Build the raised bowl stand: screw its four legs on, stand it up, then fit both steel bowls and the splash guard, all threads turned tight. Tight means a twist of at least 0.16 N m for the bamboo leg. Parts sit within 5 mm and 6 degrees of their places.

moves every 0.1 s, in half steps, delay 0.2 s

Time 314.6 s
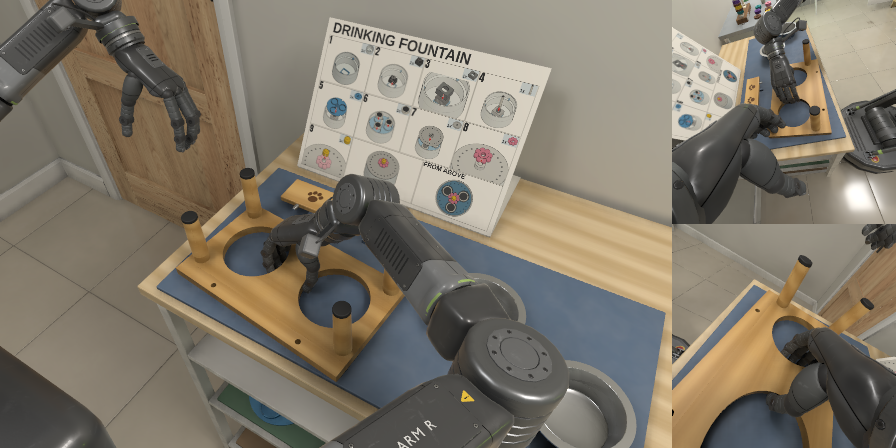C546 R479661383487598487418496557053t515513624i521582626m504579625r487581622l473588609e538609307 L425617421482594470404491528084t514502625i521404626m504403625r487403622l472403606e361599396

Rt503535491i499481497m500488497
hold
Rl499498500
Ri500481497r501494500
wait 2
R501496496
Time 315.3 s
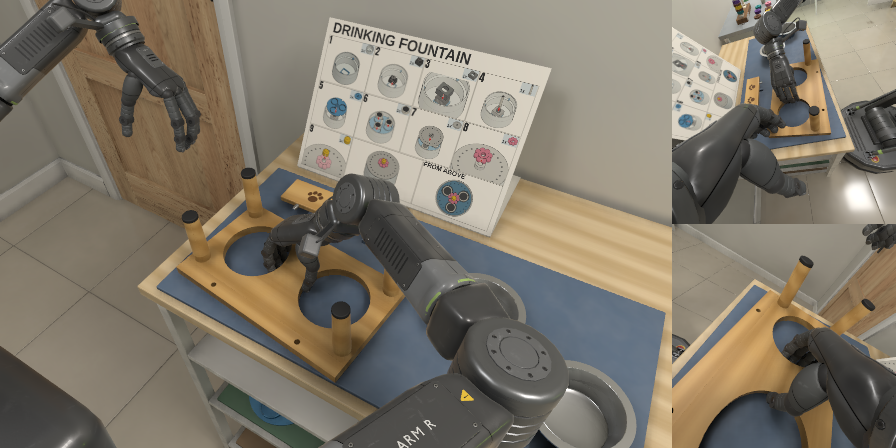C546 R479661383487598487417496556049t515515624i520581625m504577625r487579622l473586609e538609307 L425617421482594470404491528084t514502625i521404626m504403625r487403622l472403606e361599396

R501490496
R501480496
R501472498
R499474497
R499480497t500535490r500495499l500498500
hold
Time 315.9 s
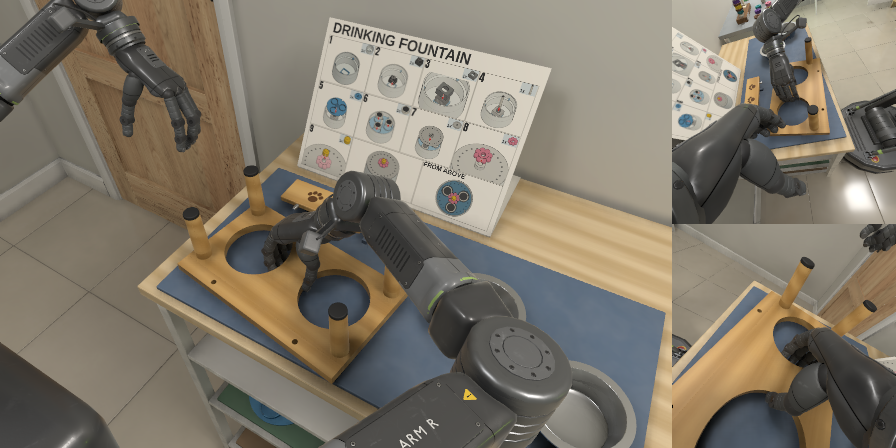C546 R479659383487598487418497557049t517514625i520581625m504576625r488578622l473586609e538608307 L425617421482594470404491528084t514502625i521404626m504403625r487403622l472403606e360599396

hold
hold
R501494498 L501498496
R499484496508500496500
R498466493521498488500
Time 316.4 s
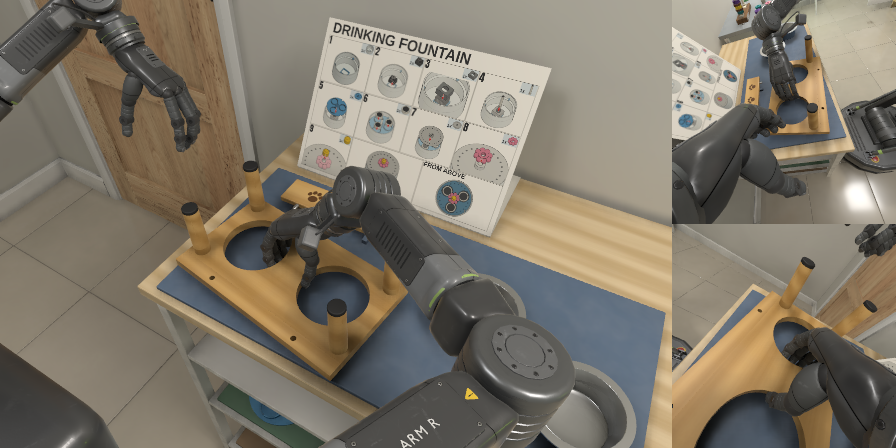C546 R479658383487598487418496557049t517515625i520581625m504576625r487578622l473585609e538607307 L425617421482594470404491528084t514502625i521404626m504403625r487403622l472403606e360599396

R497452489532496481500t499535490m501489497l500498500
R496452488534496480500
R496454488534496480500
R497460489532496479500e516470482
R497462489532496479500t498535490l499497501e517470480
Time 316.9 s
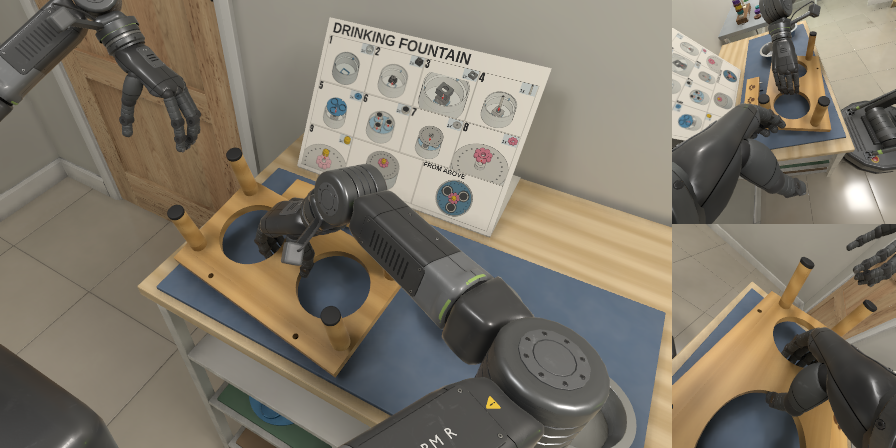C546 R479650382500600509416495554049t516515625i520581625m504576625r487578622l473584609e542603303 L425617421482594470404491528084t514502625i521404626m504403625r487403622l472403606e360599396

R497466489534496480500e515476480
R497468489534494480500
R497470489534494480500l499499500
R497472491534496480500
R497476491534496480500
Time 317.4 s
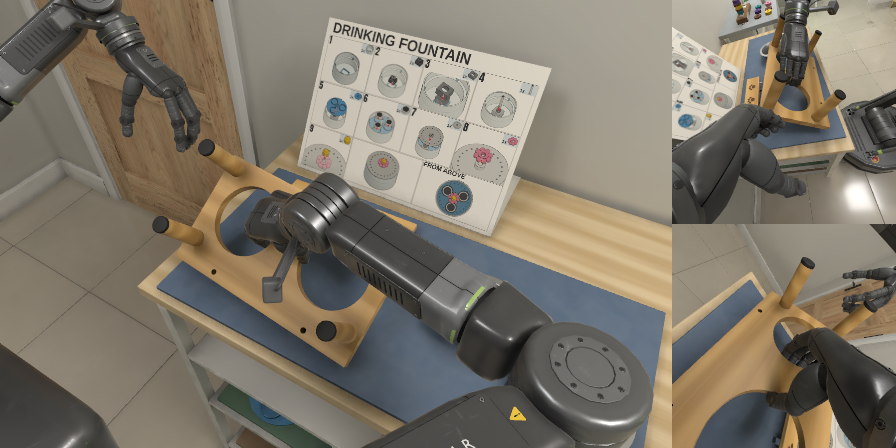C546 R479642381517591538413496549049t516515625i520581625m504576625r487578622l473584609e547596298 L425617421482594470404491528084t514502625i521404626m504403625r487403622l472403606e360599396

R499478491533496477500
R501480492533496477500t497535490l499497500
R499482491535496478500
R499488491534496480500
R500488494534496480500
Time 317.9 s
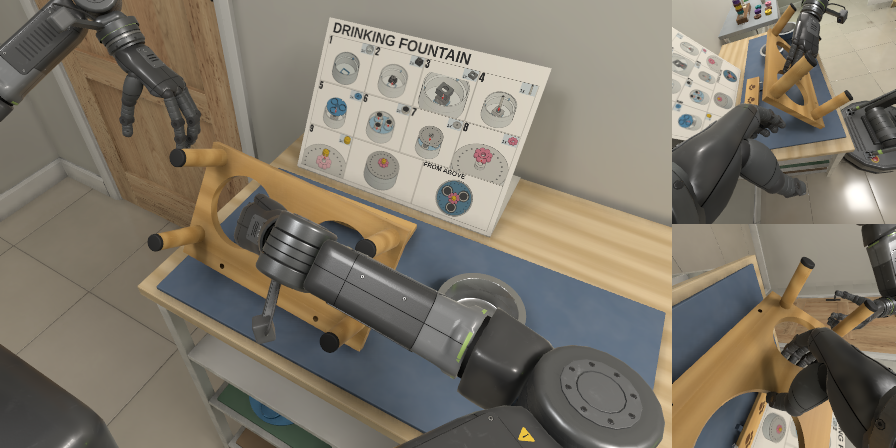C546 R479636381531570564411499545049t516515625i520581625m504576625r488578622l473584609e548599294 L425617421482594470404491528084t514502625i521404626m504403625r487403622l472403606e360599396

R502490494535496478500i501481497l499496501
R502494494535496478500 L520504485498502499500
R500502494535496478500 L556514466492502499500
R502506494535496478500l499498500 L586522451485504499500
R502512494535496478500 L599524444484504499500
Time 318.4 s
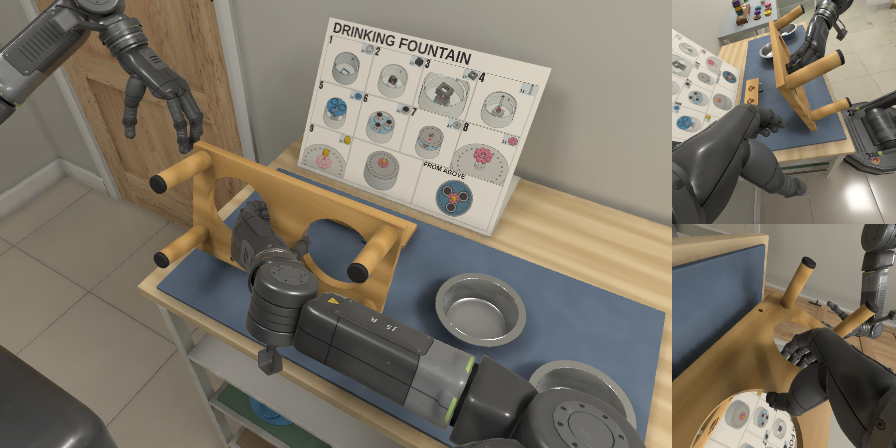C546 R479634380539541582409503542049t516515625i521581625m504576625r488578622l473583609e548610289 L428618420483594469405492529084t514502625i521404626m504403625r487403622l472403606e361600396

R503514497534496480500 L601524445484504499500
R503516497534494480500l498497501e488552466 L599524442484504499500e570516498
R503514497527496482500e488540473 L597524442484504497500
R499516496514498490500e491526484 L596522441484504497500
R494514492e492516491 L594522441484504497500
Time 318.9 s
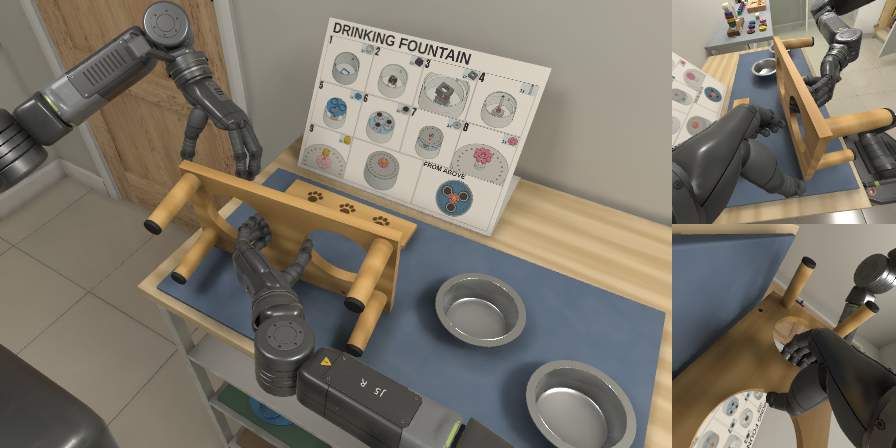C546 R480638380540507591409508540049t516515625i521581625m504576625r488578622l473583609e545624281 L453625405482588456406497533084t514502625i521404626m504403625r487403622l472403606e377605397

R488512479l498498500e496512488 L594520439484504499500
R487508475e497510489 L589516441486504497500
R493504483e500504494 L579514446486504497500
Re501500498 L557510462490502499500
Rm501490498l498495501 L527506482
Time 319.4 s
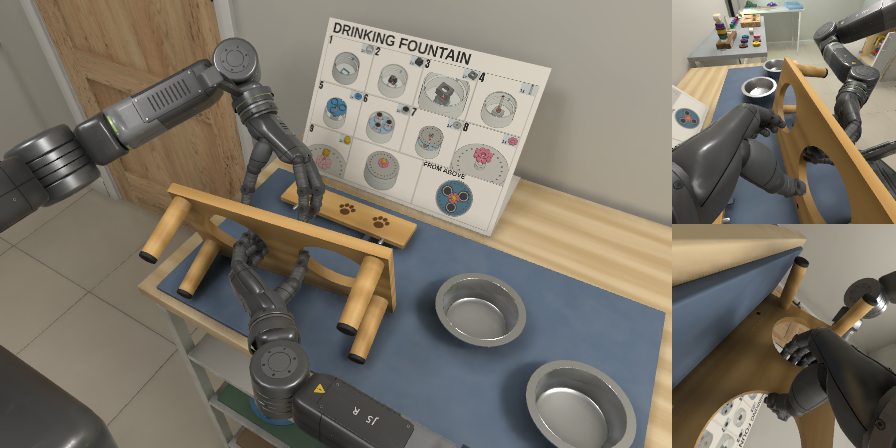C546 R478641377540502592409509540049t514514624i521580626m504576625r488578621l474585608e543629277 L477630390481581445407503537084t514502625i521404626m504403625r487403622l472403606e397610393

hold
R498500499500500500500
hold
Rt501535490l497496501
hold
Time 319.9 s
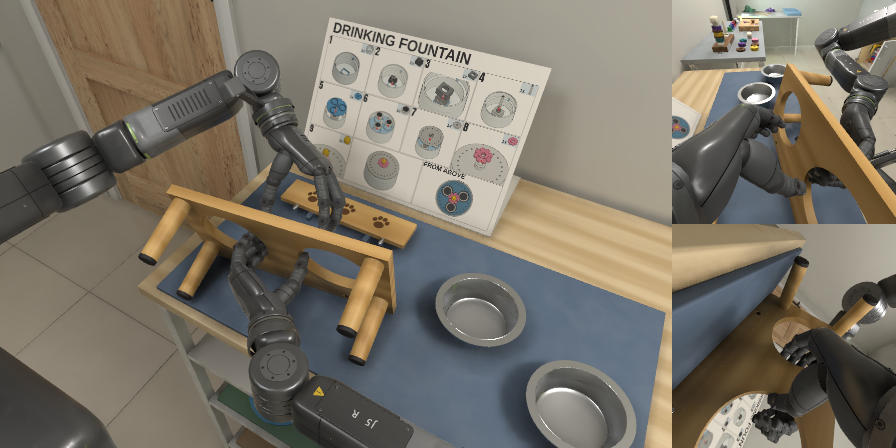C546 R478641376540501592409509540049t514514624i521580626m504576625r488578621l474584608e543629277 L483631386481580443407505538084t514502625i521404626m504403625r487403622l472403606e404610391

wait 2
L497496501
Rt502536491r499496500
hold
L498498499
hold
R500502500t502528494i500487498m500493498r500497500l499497501
Rt500510499i500496500m500497500r500499500l499499500
R498500499t500499500i500501500m500501500r500501500l500501500
Rt500499500i500501500r500501500l500502500
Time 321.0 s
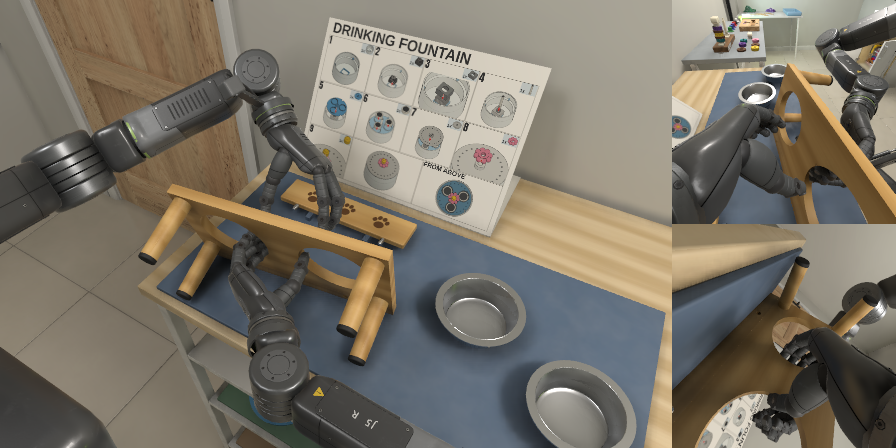C546 R478641377540501592409509540049t514514624i521580625m504576625r487578622l473585609e543630277 L483631387481580443407505537084t514502625i521404626m504403625r487403622l472403606e404610391

R499498497t500499500i500502500m500502500r500502500 L498498499
Rt500499500i500502500m500502500r500503500l500502500
Rt501495500i500506500m500506500r500506500l500505500
R497498495t501491500i500510500m500511500r500508500l500507498
R495498490t501488500i500514500m500515500r500513500l500509497
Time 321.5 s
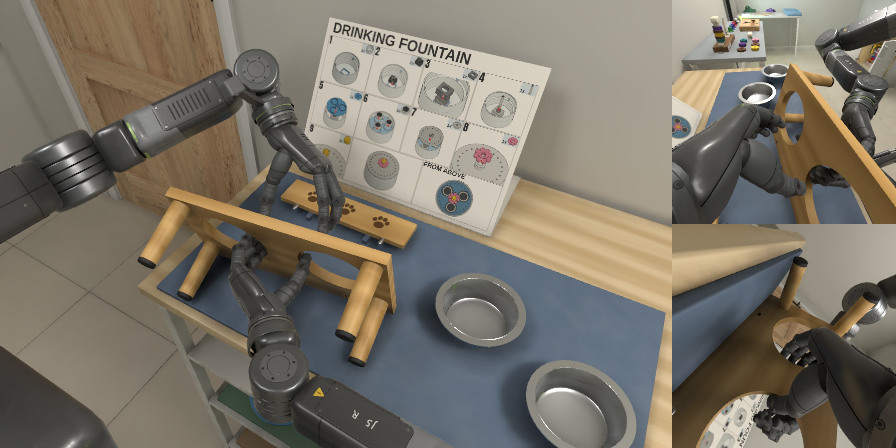C546 R478641376540502592409509540056t513510624i521583626m504579625r487581622l473588609e543630277 L483631387481580443407505537084t514502625i521404626m504403625r487403622l472403606e404610391

R491498482t501492500i500508500r501510500
R490496480497500501500i500502500l500502499
R492494480487498506500t501500500i500498500l500498501
R492492485477496513500e521458513
R494488487470494515500e525446519
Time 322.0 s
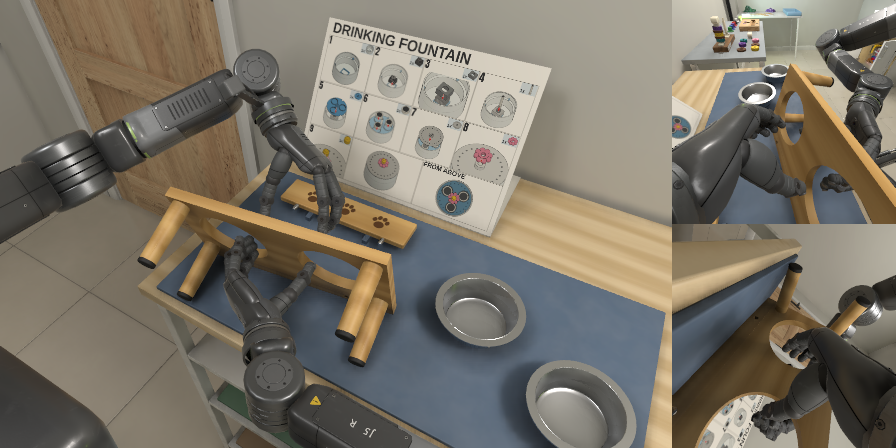C546 R477641373540504592408508539082t515498624i521595626m504594625r488595622l473597606e543630276 L483631387481580443407505537084t514502625i521404626m504403625r487403622l472403606e404610391

R494488487467492516500e522444518
R492488485467492516500e520442515
R492486487467494516500
R492484487467494516500
R491480489467494516500
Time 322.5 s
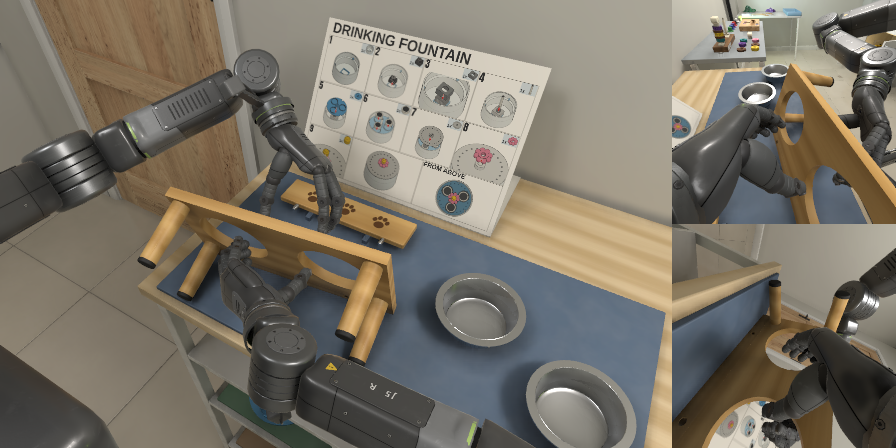C546 R475640369532534589405505532081t515499624i521594626m504594625r488595622l473595607e549618279 L483631387481580443407505537084t514502625i521404626m504403625r487403622l472403606e404610391

R487460489470494515500
R483436488475494513500
R477414488480496510500
R473400491483496507500
R471392492485496506500e490394524
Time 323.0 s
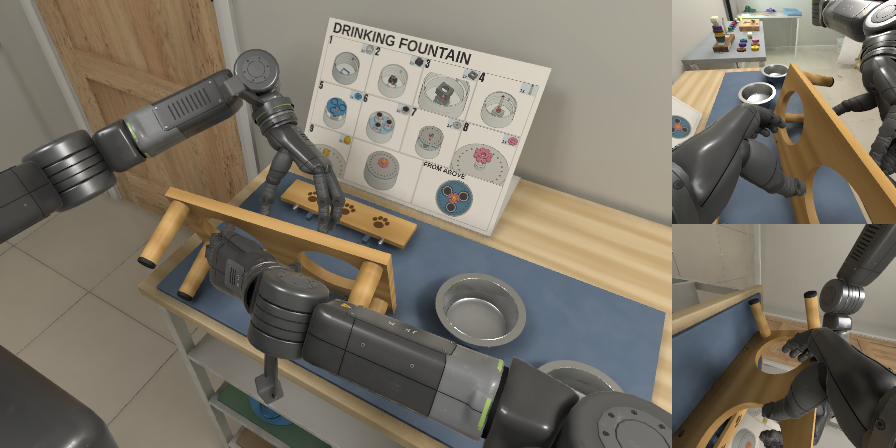C546 R472630366521559578404500526081t515499624i521594626m504594625r488595622l473595607e552599284 L483631387481580443407505537084t514502625i521404626m504403625r487403622l472403606e404610391

R475400494485496506500
R483434494490498505500
hold
R499498497
hold
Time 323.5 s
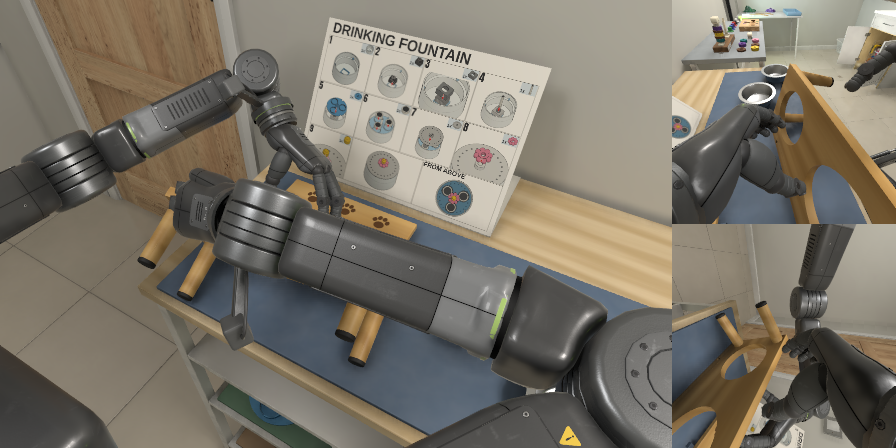C546 R466609365517568572403498524081t515499624i521594626m504594625r488595622l473595607e550576288 L483631387481580443407505537084t514502625i521404626m504403625r487403622l472403606e404610391

R504498495500502500500t500503500i500499500m500497500r500499500l500498501 L497500497498500499500
R535492482494510504500t500509500i500493500m500492500r500493500l500493502 L494506487488500504500
R571486469491518509500t500512500i500490500m500488500r500489500l500489502 L491516478478500509500
R592480459487522513500t500512500i500490500m500488500r500489500l500489501 L491520472473498512500
R597480454487524515500t500511500i500490500m500488500r500489500l500489500 L489520469473498512500t501498500m500502500r500502500l500502501
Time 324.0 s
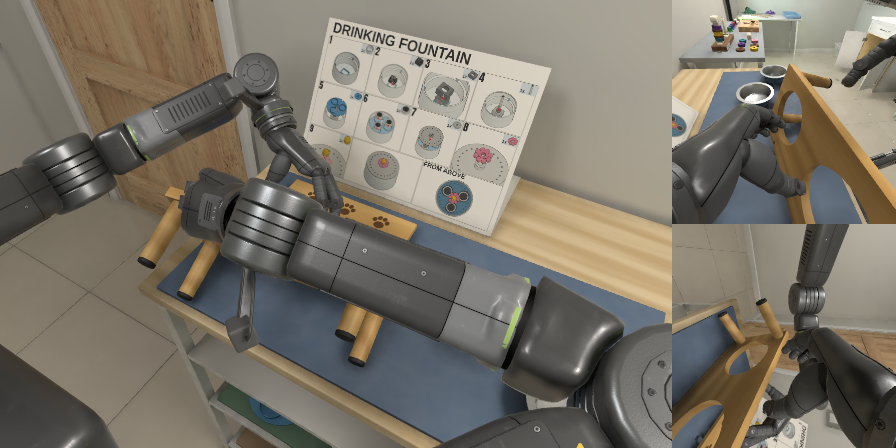C546 R472608363518570569404497529070t515505624i521590626m504589625r488590622l473590609e551576285 L482632385479576438407505537084t514502625i521404626m504403625r487403622l472403606e404611391

R599480455487526515500t500509500i500490500m500495500r500494500l500495500 L488520473473498510500t501496500i500502500m500505500r500504500l500504502
R596482458485526514500t500502500i500496500m500495500r500495499l500496500e502508393 L489516477478498509500r500504500e499518496
R596480460485524514500t500502500i500496500r500496499 L494508487485500506500t500496500m500505500r500504500l500504502e502512494
R596480460485524512500t500502500i500497500r500497500 Lt500496500i500502500m500505500r500504500l500504501e504504495
R599486461485526514500t500511498i500492498m500497499 Lt500496500m500505500r500504500l500505501
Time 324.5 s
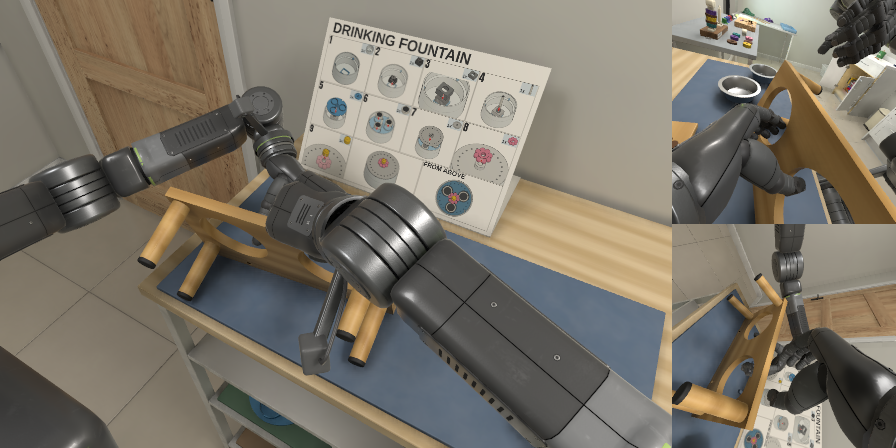C546 R497604351522580556414489549044t515517625i521577626m504576625r488577621l473578609e555579256 L480636378474558423406504535077t515498625i521406626m504408625r487407622l472407608e403619389

R600490466485528514500t500502500i500498500m500499500 Lt500496500m500505500r500504500l500504500
R602500473485528514500t500498500i500502500m500501500 Lt500497500i500502500m500505500r500505500l500501499
R604506480485526514500 L496498501t500496500m500505500r500505500l499499499
R603514488485524514500m500501500 Lm500505500r500505500l499497498
R603520494485524512500 Lt500496500i500502500m500505500r500505500l499497498
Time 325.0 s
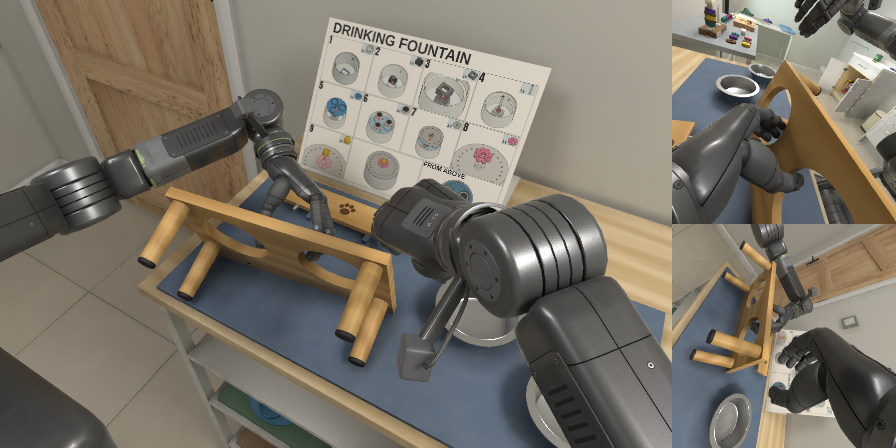C546 R524603341522589539430486570038t515521624i521573625m504574625r488575622l473577609e553583237 L480637378474557422406504535066t515493625i521408626m504416625r488414622l473417611e404619388

R602526498485526512500 Lt500496500m500505500r500505500l499497498
R603532501485526512500 Lt500496500m500505500r500505500l499492498
R596542503485526514500 Lt500496500i500502500m500500499r500505500
R588552502484528516500e506500515 Lt500501500r500505500
R577566498485528514500 Lr500501500
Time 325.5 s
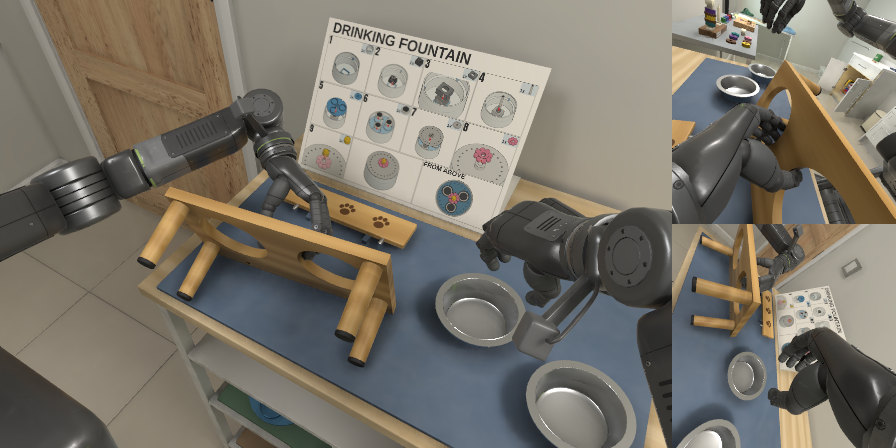C546 R552610340516596523449489585041t515519624i521575625m504575625r488575622l473577609e552585235 L480637378474557422406504535057t515488625i521411626m504422626r488422622l473414610e404619388

R567576495485528512500 Li501502499
R551590492485526512500 Lm500499501
R539596490487526513500 Li500503500
R527596490487524513500 Li500506500
R520584490490520511500
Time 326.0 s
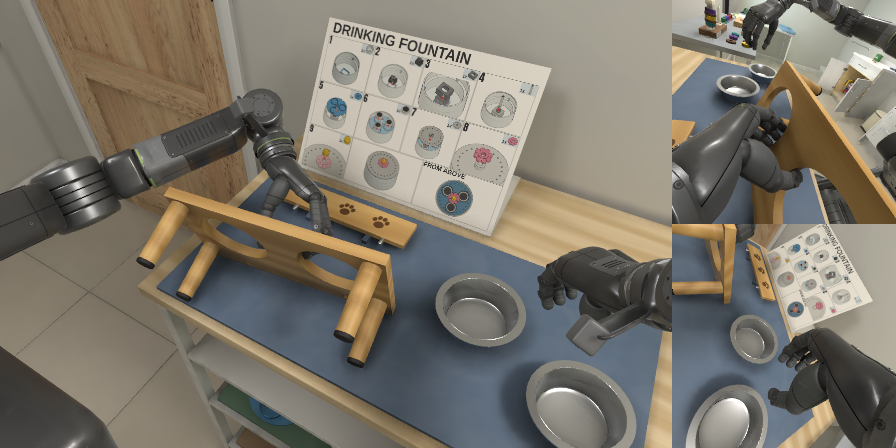C546 R570631338506600506472496596041t515519624i521575625m504575625r488575622l473577609e553587239 L480637378474557422406504535057t515489625i521414625m504420625r488423622l472410609e404619388

R508550494494512504500 Li500505500
R501516496 Li500505500
Li500505500
R498496499500500500500 Lt500499500i500501500m500501500r500501500
Lt501486499i500506499m500504499r500502499
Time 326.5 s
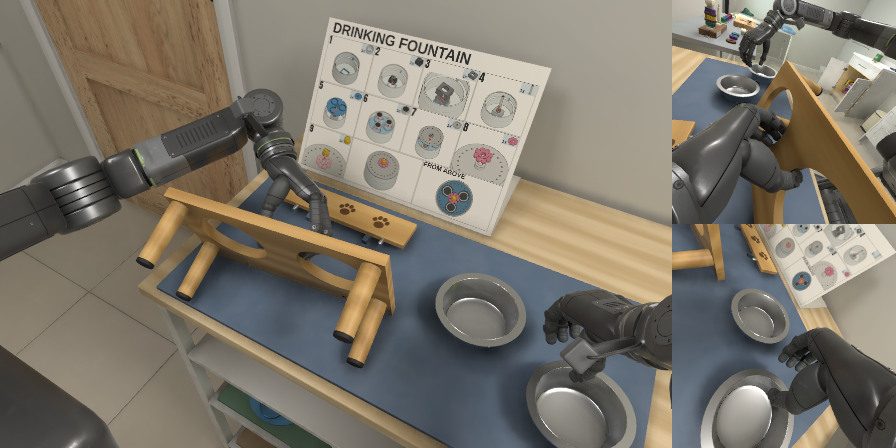C546 R573645336501600500484500599041t515519624i521575625m504575625r488575622l473577609e554590241 L480637378474557422406504535054t515489625i521421625m504420626r488423622l472410609e404619388

Lt502473495i500513498m500508498r500504499l500501500
R496496499 L498498499t502465492i499518497m500509498r500505499
Li499518496l500502500
R496512499 L500486500503500499500t503465491i499521496m500511498l500502501
R496538501e502502507 L503462505507500498500l500503501
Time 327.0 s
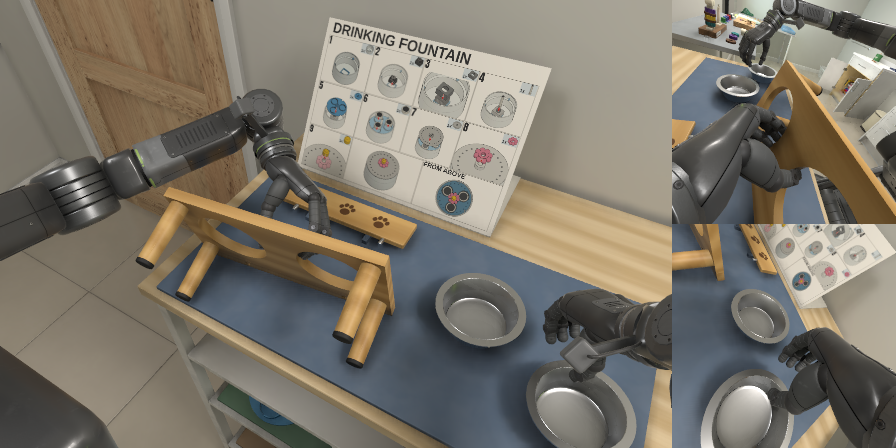C546 R573645336500600500484500599041t515519624i521575625m504575625r488575622l473577609e554590241 L479637378474557422406504535049t515486624i521422625m504422625r487425621l472411609e404619388

R494552500t500505500i500495500m500495500r500495500l500495500 L506442515515502492500l500502500
R494544500 L511434525523506487500l500499500
R492528497i500495500m500495500r500495500l500495500 L515442532530508485500l500499500
R494512498t500504500i500495500m500495500r500495500l500495500 L516454535533508484500
Ri500495500m500495500r500495500l500495500 L516474535533508484500
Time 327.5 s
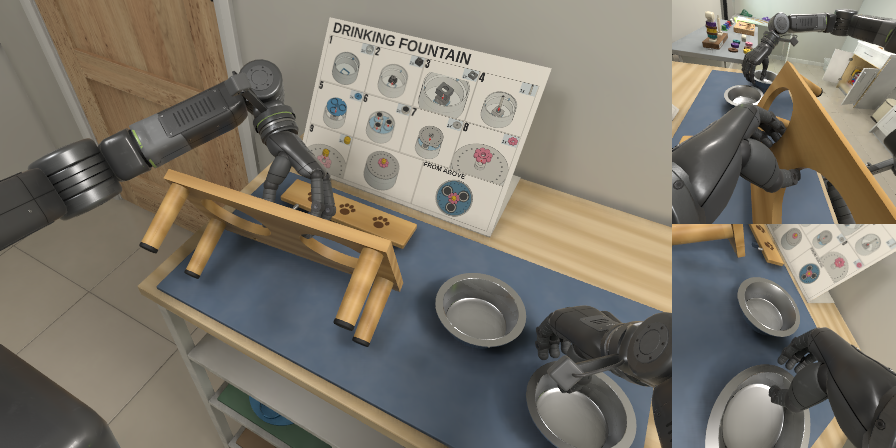C546 R573655336500600499484501599032t515523624i521570625m504570625r488571622l473572609e554591242 L482627382476568431408505538048t514486625i520423626m503423625r487425621l472412610e405613390

R498498499500498500500t500503500i500495500m500495500r500495500l500495500 L516488535533508484500
Rt500504500i500495500m500495500r500495500l500495500 L514500534534508482500
Ri500495500m500495500r500495500l500495500 L512510534534508482500
Rt499504500i500495500m500495500r500495500l500495500 L508518526524506485500t505466491r500503500l500499500
Rt499504500i500494500m500495500r500495500l500495500 L503520511
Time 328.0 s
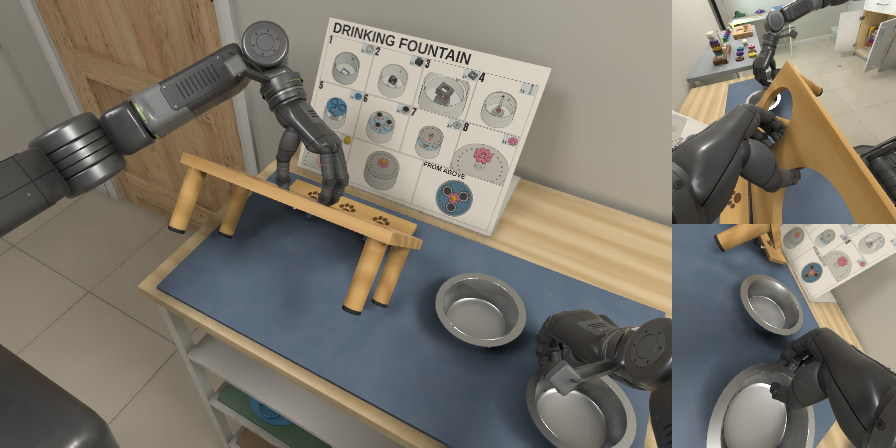C546 R573656336500600500483500599020t516528624i521563626m504563625r488563622l472565609e554591242 L487625393484589457412506546048t514486625i520422626m504422626r488429621l472413610e409603391

R496496499t500504500i500494500m500495500r500495500l500495500 L494514492510500495500
Rt500504500i500494500m500495500r500494500l500495500 L482504471521498488500
Rt500505500i500494500m500495500r500494500l500495500 L472496457531500483500e422528518
Rt500499500i500499499m500495500r500495500l500495500 L467500453534500482500e421524516
Rt501510497i499493497m500499499r500495500l500495500 L469506454532500481500e429522510
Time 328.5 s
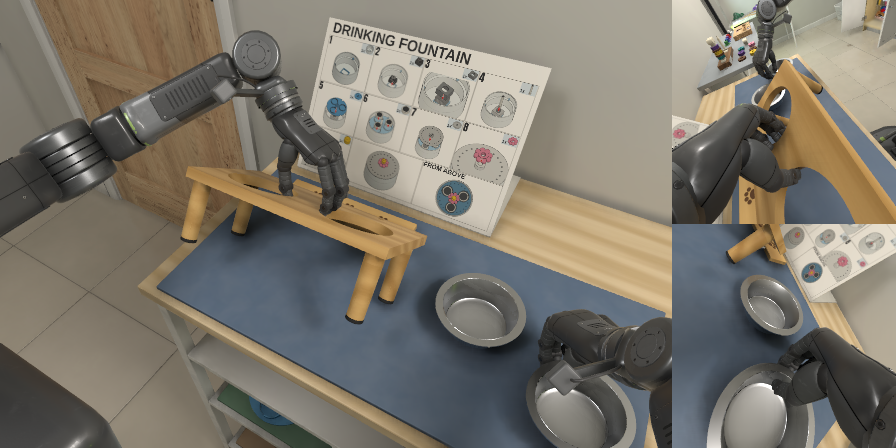C546 R573656336500600500483500599008t515532625i521556626m504555625r488555622l472557609e554591242 L487629392493596473413507549048t515485625i520422626m504422626r488431621l472412610e404606392

Rt502520493i499489495m500498498 L471510454532500479500e433522505
R497492501496500499500t503527489i499486494m500497497r500498499 L472514457532500481500e440520503
R497480503490500499500t503524490r500496498 L475516460531500483500e448518499
R498466506482500496500i499485494m500497498r501495498l501498499 L478518465528500484500e454516497
R498452506474500496500i499486495r501497498 L478518470526500485500
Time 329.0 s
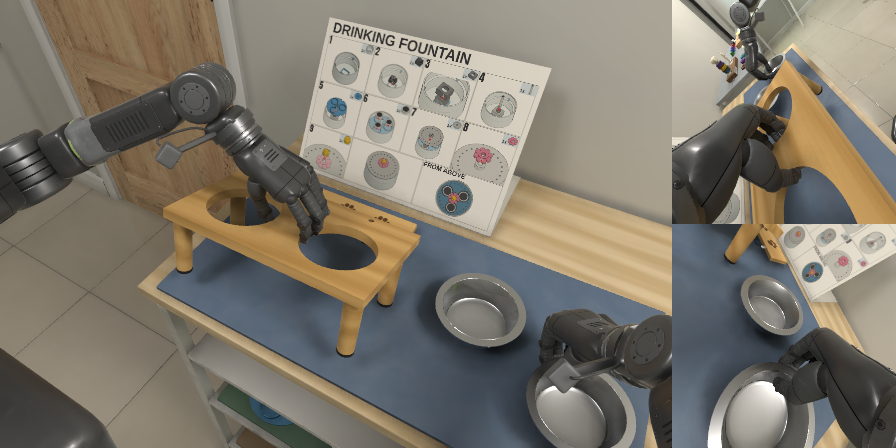C546 R572655336501600498483503599000t515537623i521553625m504551623r488550622l472551609e554591242 L480632382510599502415507551048t515485625i521422626m504422626r488431621l472412610e385612395

R496442505468500494500t503518493i499490496m500495498r500498499 L481516475521498488500
R498430506466500493500t503519493i499489496 L485514480516498491500
R499438504472500495500t503520492i499489495m501495498 L491510489511500493500t501482497i500511498m500506498
R497466501t503522492i500487495m501494498 L494504494505500497500t500499500i500501500m500500501
L495500496t500501500i500499500m500499500r500499500l500499500
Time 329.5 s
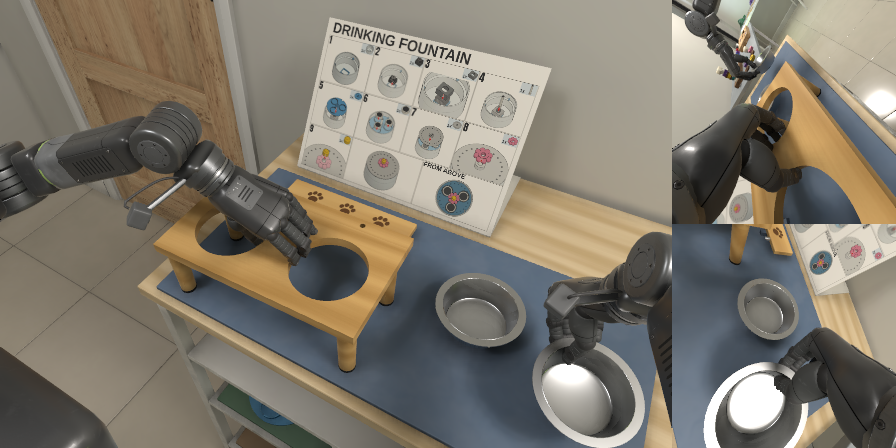C546 R573642337505596473484527595000t515538623i520551625m504551624r488546620l473550608e556587252 L477636376522595522415507553048t516485625i520422626m504422626r487432621l472412610e375616394

R497496497 Lt501502500i500499500m500499500r500498500l500498499
R496496499t501522490m500493496r501499500e499492497 Lt501502500i500499500m500498500r500497500l500497499
L496498499t501502500i500498500m500497500r500496500l500496499
L498496499t500507500i500492500m500492500r500487501l500493497
L498492499t500511499i501486499m500488499r500479501l500488494
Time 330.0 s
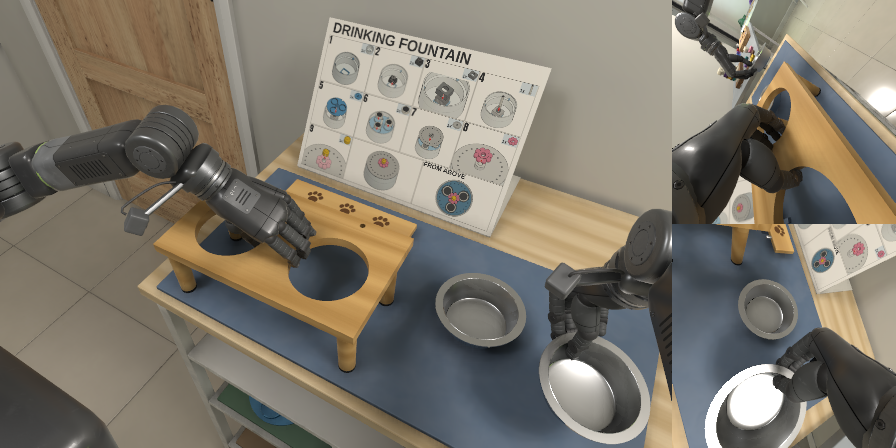C546 R573640337505595470484531594000t516538624i524550625m504551624r488546621l473550608e556585255 L476636375522595523415507553054t516488625i520419626m504420626r487430620l472411609e375616394

L498484499t499511500m500488500r500478500l499488494
L498474499i501495500m500493500r500487500l500494497
L498458499l501500500
L498440499l501503502
L498444499r500501500l500503502
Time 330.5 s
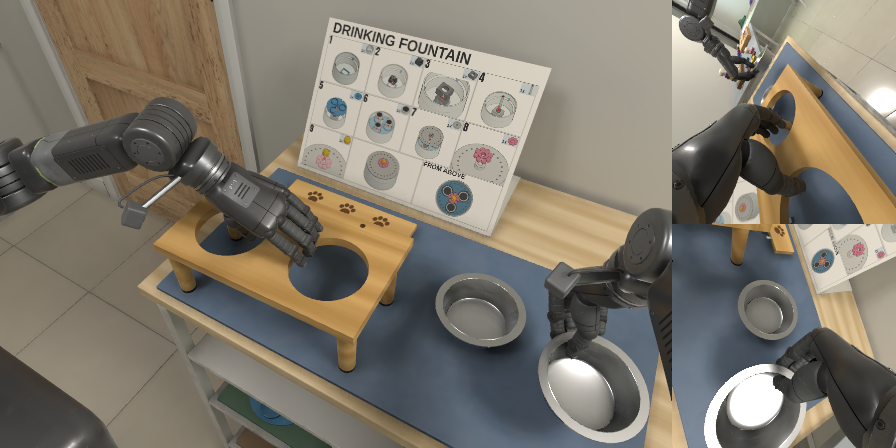C546 R572640337505595470484531594000t516538624i524550625m503550624r488546621l473550608e556584255 L476633375522595523415507553081t515501624i521405625m504406626r487405621l472398603e375615394

L496470499t500499500
Rr500498499
Ll500501501
Ll500502501
Ll500503501
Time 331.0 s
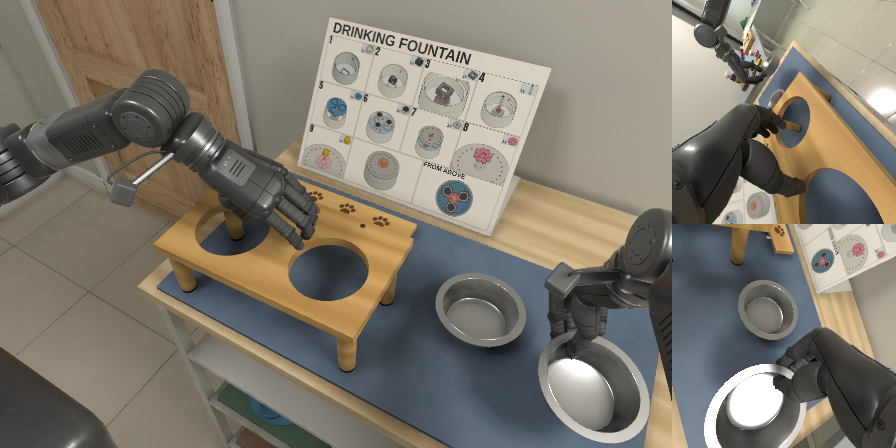C546 R572640337505595470484531594000t516538624i524550625m503550624r488546621l473550608e556584255 L476624375522595523415507553080t515501625i521406626m504406626r487405621l472402605e378610395

hold
R496496499
Ri496487494m502493496
hold
hold
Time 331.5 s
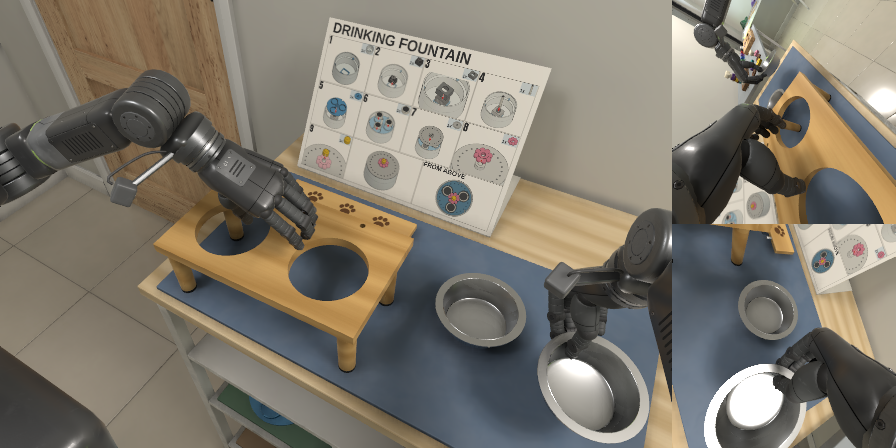C546 R572640337505595470484531594000t516538624i524550625m503550624r488546621l473550608e556584255 L476624375522595523415507553080t515500625i521406626m504406626r487405621l473408608e378610395

R462476519 L481494525496486501500t500503500i500497500m500498500r500497500l499494498
R429454537m499494497r500498499 L463492549494472500500
R408440549499500497500 L450490561491464501500
R408440547 L450492561489464501500
R410442548m501493496r501497499e496466545 L454490561489464501500
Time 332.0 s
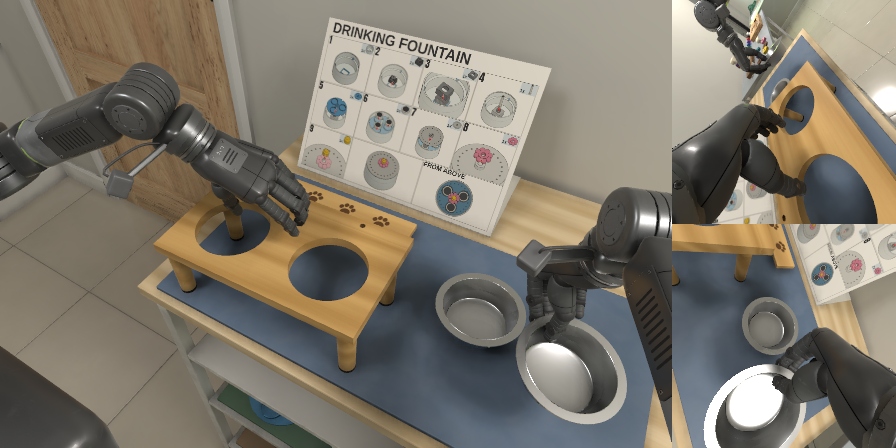C546 R563634342505595470484531594000t516537624i524549625m504550624r488545620l473550608e556583257 L472624382519596523409508541085t515503625i521403626m504404626r487403621l472404607e373610395

R413444547 L457492559491464501500
R408448549 L455490559491464501500
R403458550 L455490559491464501500
R401470551 L454490561491464501500
R400482553e481478570 L454492561491464501500
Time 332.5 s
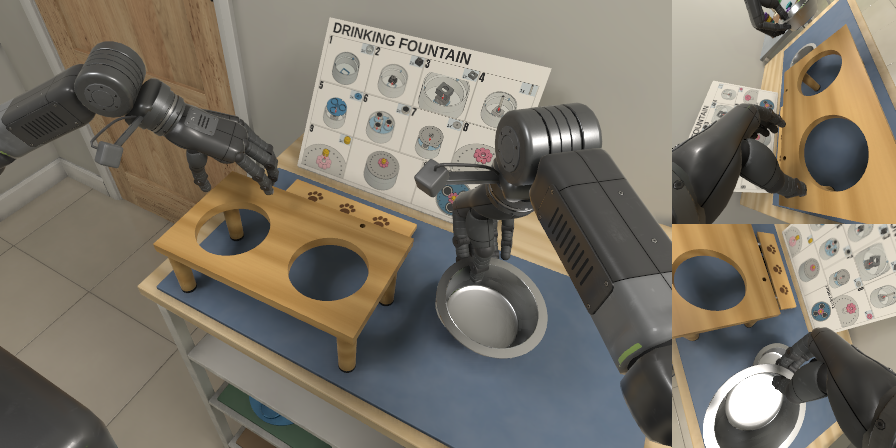C546 R540620355506595469484531594000t516537624i524549625m505550624r488545620l473550608e555575269 L460622397511598518401509509085t515503625i521403626m504404626r487403621l472404606e361608394

R398490552e477478575 L455492559491464501500
R398494554e469478574 L454490561491464501500
R398498552e463480580 L455490559493464502500
R398498552e459484579 L455490559493464502500
R400498553e453486579 L455490559491464501500
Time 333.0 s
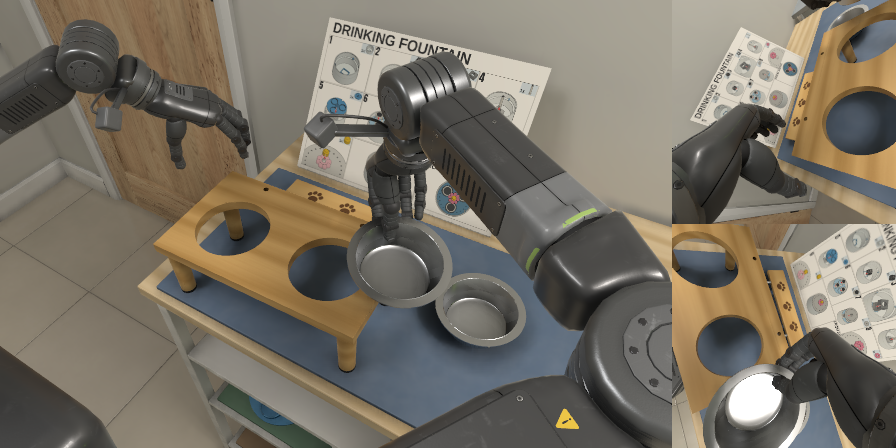C546 R514617369506595469484531594000t516537624i524549625m505550624r488545620l473550608e549570288 L448620414505599512403508476085t515503625i521403626m504404626r487403621l472404606e352606392

R400498553 L455490559491464501500
R400498553 L455490559491464501500
R398498552i495487493r501497498 L457490559492464499500
R399498551e428492571 L457490559491464501500e492484499
R401496551e422494569 L461490554493466502500
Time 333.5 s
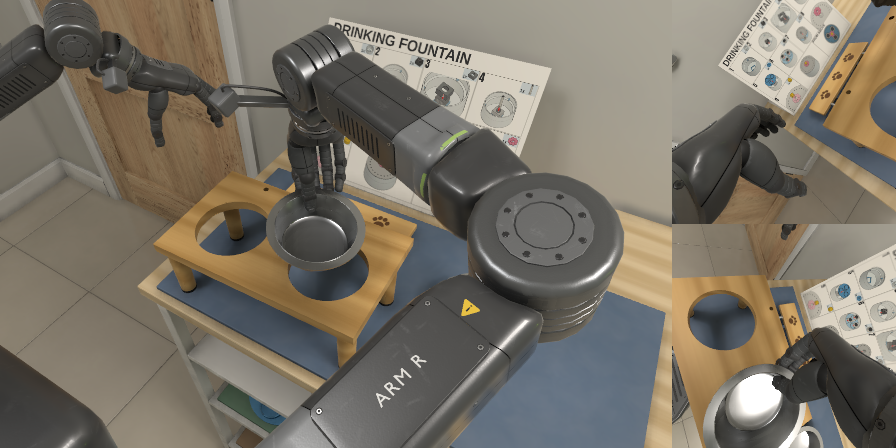C546 R487617384506595469484532593000t516537624i524549625m505550624r488544620l473550608e536566309 L436618429501600505416503445085t515503625i521403626m504404626r487403621l472404606e348603391

R401496551t501525490i493487494m500494497r500498498e417498565 L475492532496478501500
R403500550e413502559 L491498509
R417506542e421504547
R437510532t502524490i497488494m501493496r500499500e439518537
R465508516i498489495e465518522
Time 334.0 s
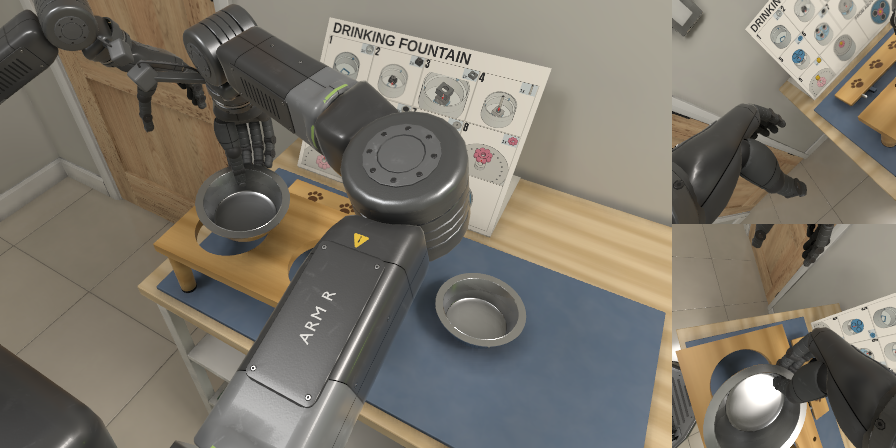C546 R461618398506595469484532593000t515537624i522549625m504550623r488544619l473550608e515565327 L429617439501600500429500430085t515503625i521403626m504404626r487403621l472404606e347600391

Re489510507 L503496497
Rt503524490m500494497
hold
hold
hold
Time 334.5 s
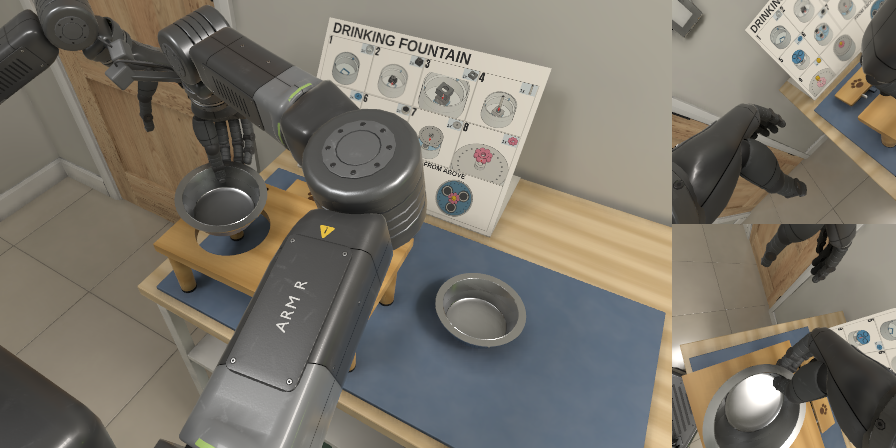C546 R455619401506595469484531594000t515537624i523549625m505550624r488544620l473550608e507568332 L429617439500600500429500430085t515503625i521403626m504404626r487403621l472404606e347600391

hold
R504498495 L501496496
hold
hold
L501498496
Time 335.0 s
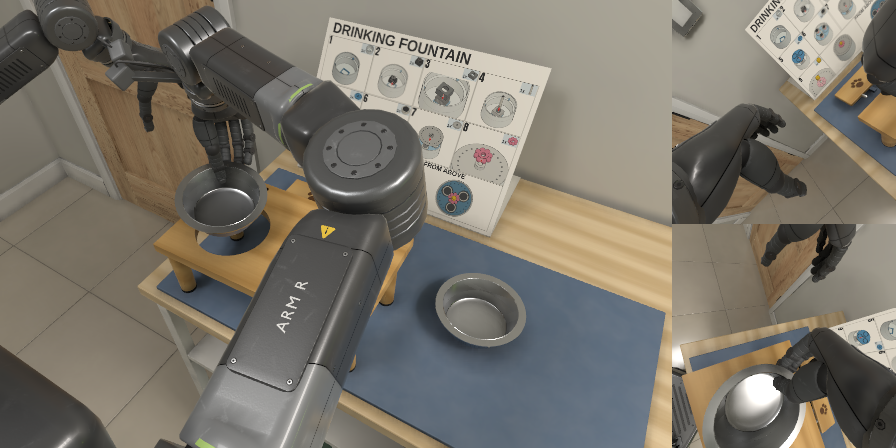C546 R455620401506595469484531594000t515537624i523549625m505550624r488544620l473550608e507568332 L429617439500600500429500430085t515503625i521403626m504404626r487403621l472404606e347600391

hold
R501510498t505524489m499493496r501498499
R504534499e504534508
R506550500e511552506
R504548499t505524490i497488494m501492495r500500499e507542504
R503534499502502501500
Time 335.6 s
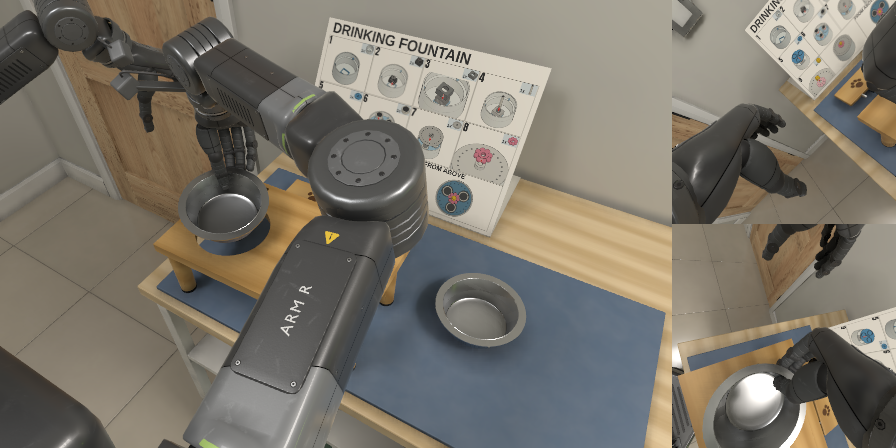C546 R456625401506595469484531594000t515537624i523549625m504550623r489543619l473550608e508570332 L429617438500600500429500430085t515503625i521403626m504404626r487403621l472404606e347600391

R499526496
R499516496t502513496i499494498m500496498
R501504498t499500500i501500500m499500500
R502496501t500499500i501501500m499501500r500501501l500501500
R501496503t500499499i501502500m500502500r500502501l500502500
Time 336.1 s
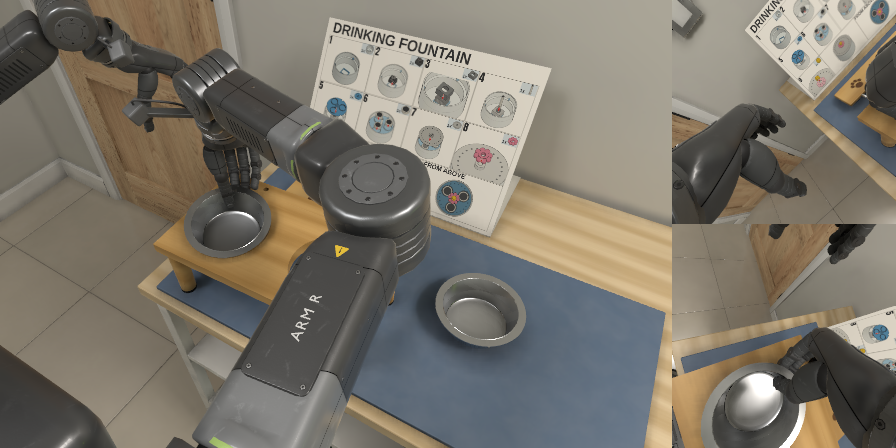C546 R456632401505595470484531594000t515536624i522550625m504549623r489544619l473550608e509577333 L429617438500600500429500430085t515503625i521403626m504404626r487403621l472404606e347600391

R499494502t500499499i500503500m500503500r500503501l500503500
Rt500498499i500503500m500503500r500503500l500504500
R500494500t500492500i500513500m500511501r500512501l499511500
Rt500488500i499515500m500513501r499523501l499518501
R500494500t500486501i500518501m500517502r499529501l500521501
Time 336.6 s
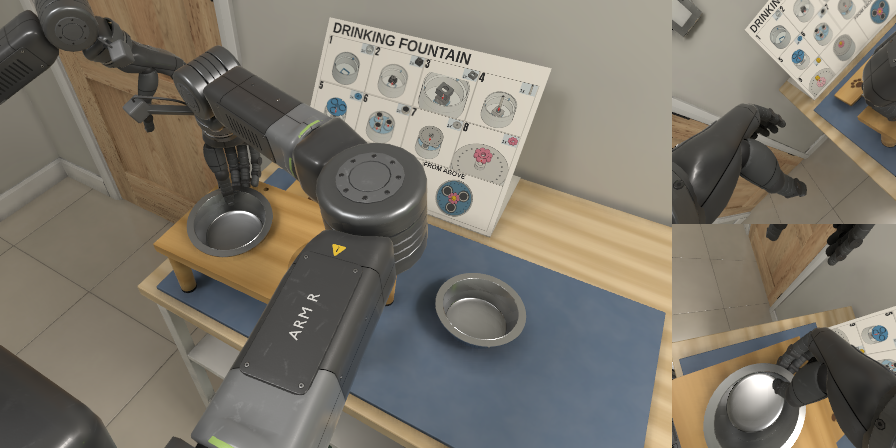C546 R456632402505595470485531594005t515533623i522553625m504553623r489548620l473554608e509577333 L429617439500600500429500430085t515503625i521403626m504404626r487403621l472404606e347600391

R500496500t500491501i500517501m500513502r499519500l501512501
R499498502t501496501i499515501m500509501r500507500l501507500
R499500502i498513500r500500501
R500500500i498511500m501504500
R502500501i499510500
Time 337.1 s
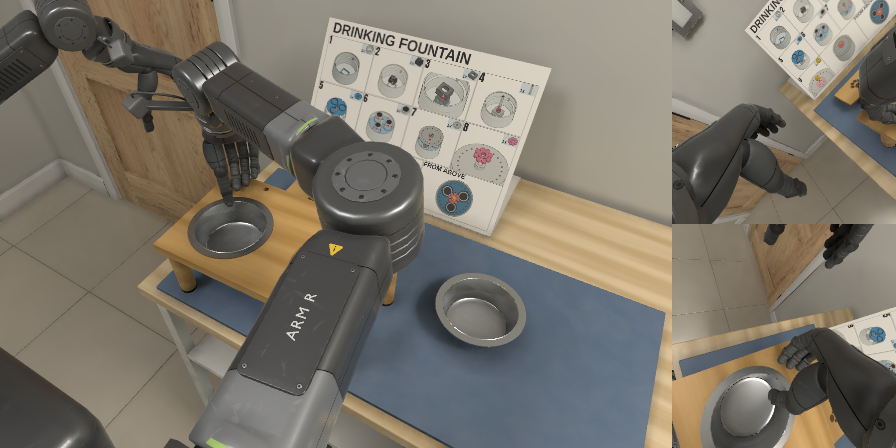C546 R456631403505595470484530594039t515519625i521572625m504573625r488576621l473575610e508577334 L429617438500600500429500430085t515503625i521403626m504404626r487403621l472404606e347600391

R502488501i500509501
R503466499m499500500
R525454489502498501500i501501501m499499500 L524494491500498500500
R565458475506496502500i501494500m500499500 L565490482502494501500
R601468464508496503500i501492500e587488447 L603490475502492501500
